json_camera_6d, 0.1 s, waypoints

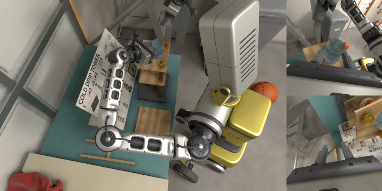R 103 -364 855, -34 28 90, -37 84 -40, 44. L 57 -208 785, 71 -33 62, 64 67 -38, 52. Base. Camera 971, -5 -45 -89
{"right": {"position": [0.103, -0.364, 0.855], "rotation": [0.867, 0.466, 0.177, -0.368, 0.838, -0.404], "gripper": 0.044}, "left": {"position": [0.057, -0.208, 0.785], "rotation": [0.292, -0.670, -0.683, 0.642, 0.667, -0.379], "gripper": 0.052}, "base": [0.000, 0.000, 0.000]}

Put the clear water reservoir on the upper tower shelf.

{"right": {"position": [0.103, -0.364, 0.855], "rotation": [0.874, 0.455, 0.172, -0.358, 0.841, -0.405], "gripper": 0.044}, "left": {"position": [0.057, -0.204, 0.793], "rotation": [0.297, -0.665, -0.686, 0.642, 0.671, -0.372], "gripper": 0.042}, "base": [-0.001, 0.000, 0.000]}
